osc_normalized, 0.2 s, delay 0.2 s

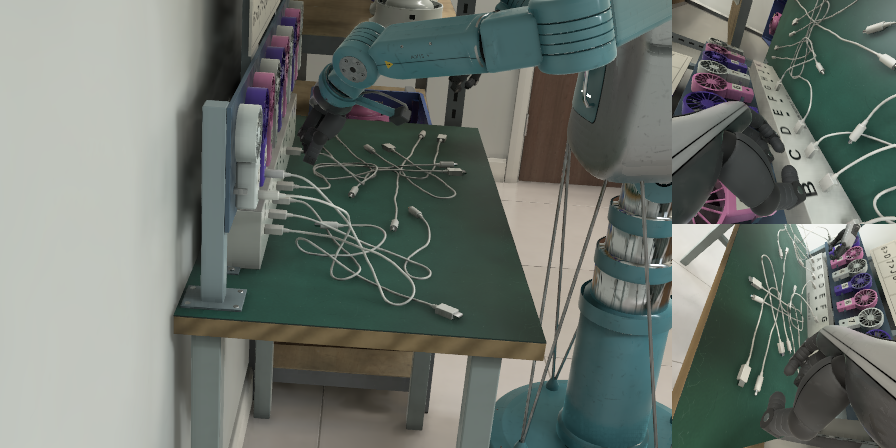R 328 -325 100, 34 -20 -92, 51 86 0, 15, tips 18 26 106, 17 68 108, 7 43 74. L 584 268 131, 41 7 -91, -15 99 1, 11, tips 17 -29 106, 18 -66 107, 6 -43 74. Base. Camera 453 1626 605, 5 -92 -39, -99 -8 6

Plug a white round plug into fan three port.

[0.000, 0.000, 0.000, 0.000, 0.000, 0.000, 0.68, 0.000, 0.000, 0.000, 0.000, 0.000, 0.000, 0.000, 0.000, 0.000, -0.090, -0.054, -0.116, 0.008, -0.060, 0.013, 0.76, 0.000, 0.000, 0.000, 0.000, 0.000, 0.000, 0.000, 0.000, 0.000, 0.000, 0.000, 0.000]
